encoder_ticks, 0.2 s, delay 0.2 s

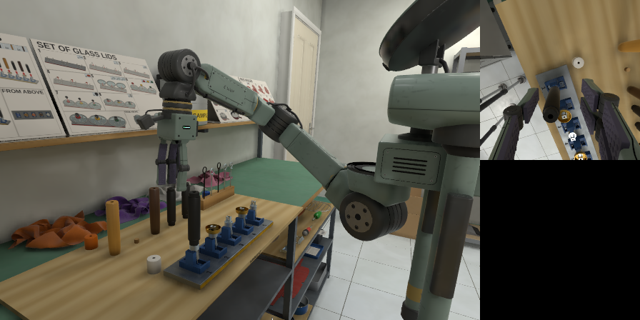R joints 28 118 -67 94 -59 103 7, 622 226 252, 2 7 -100, 94 -33 -1, 56. Torso joints 619. Base. Camera 190 705 427, 47 -86 -19, -87 -49 3
2363,3395,1283,3121,1382,3224,2128,56,619,0,0,2048

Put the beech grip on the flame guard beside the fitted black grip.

2225,3387,1174,2854,1294,3286,1920,56,619,0,0,2048
